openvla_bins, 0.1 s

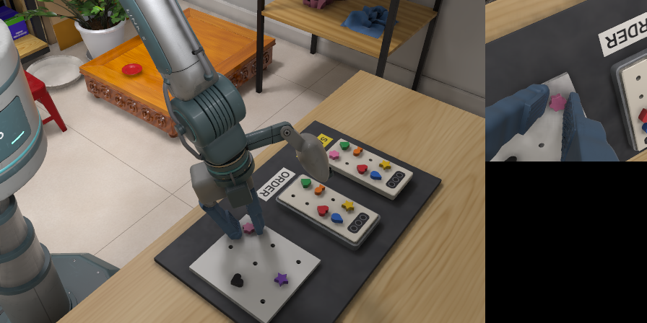R 18 102 818, 25 68 69, 95 -31 -5, 22. Camera 660, 0 -73 -68

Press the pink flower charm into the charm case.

128 128 128 128 128 128 64
